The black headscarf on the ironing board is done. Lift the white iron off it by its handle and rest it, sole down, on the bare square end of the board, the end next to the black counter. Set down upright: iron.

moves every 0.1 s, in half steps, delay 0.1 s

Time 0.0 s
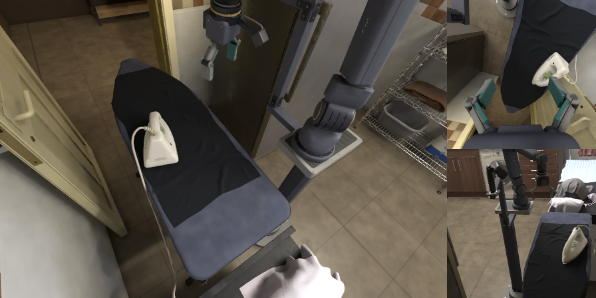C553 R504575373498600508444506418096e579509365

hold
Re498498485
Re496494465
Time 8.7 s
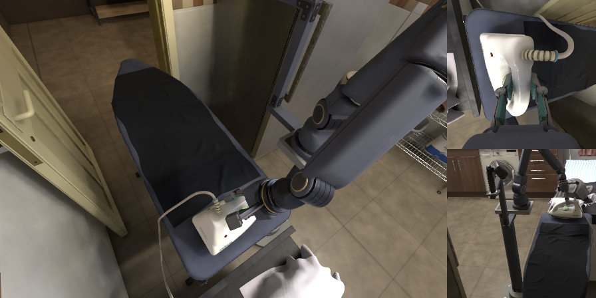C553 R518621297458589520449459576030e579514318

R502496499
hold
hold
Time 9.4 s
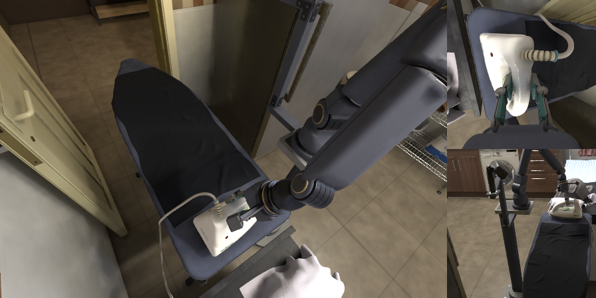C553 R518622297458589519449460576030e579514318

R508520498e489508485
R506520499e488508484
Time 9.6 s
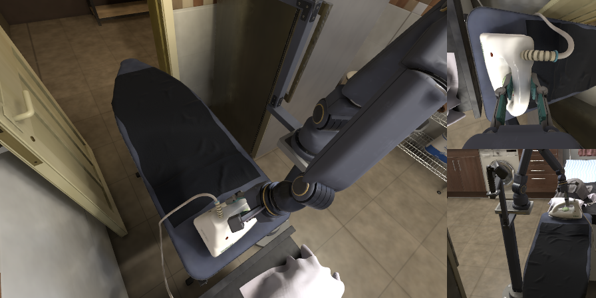C553 R519624297457588519450459576030e578515318

R504514500e491506489
Re495502496
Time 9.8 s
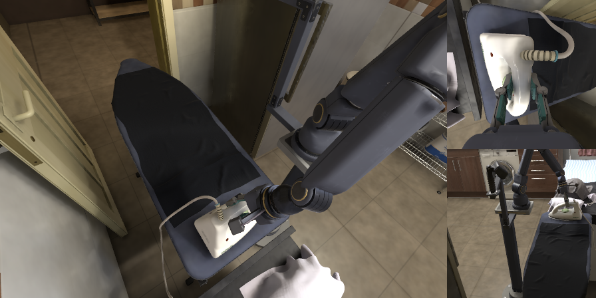C553 R519627297458588519449459576030e577516315

R503498501500500500500
hold
hold
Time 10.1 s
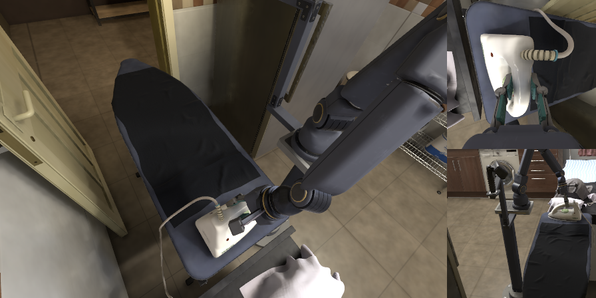C553 R519627297458588519449459576030e577516315

hold
R500502500500500500519
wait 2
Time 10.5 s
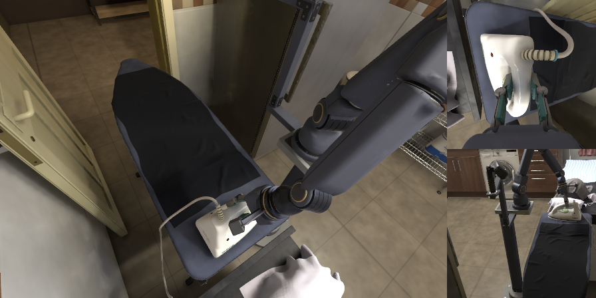C553 R520627297458588519449459576030e577516315

hold
hold
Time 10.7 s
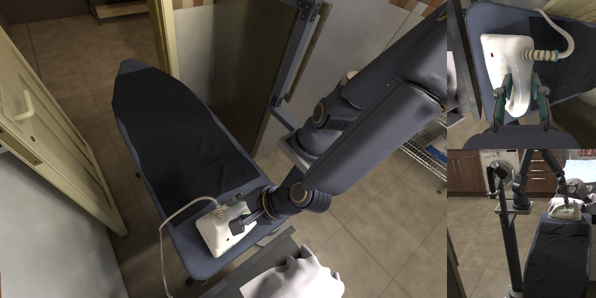C553 R519627297458588519449459576043e577516315

hold
hold
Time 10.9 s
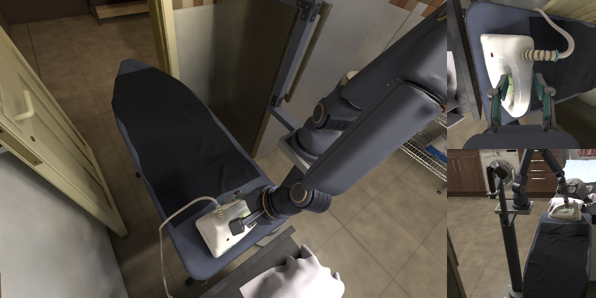C553 R520627297458588519449459576050e577516315

hold
R501494497500500500540
R507476492500500500540e496488525
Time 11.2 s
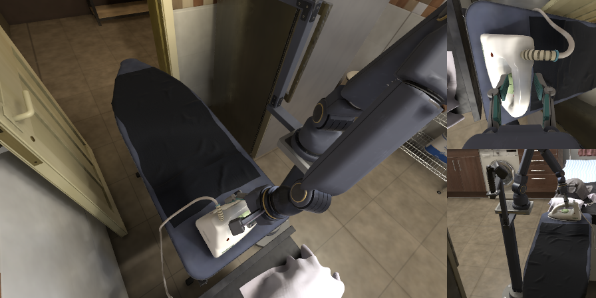C553 R520626297458588519449459576050e577516315

R513456483500500500540e495480544
R517434474500500500540
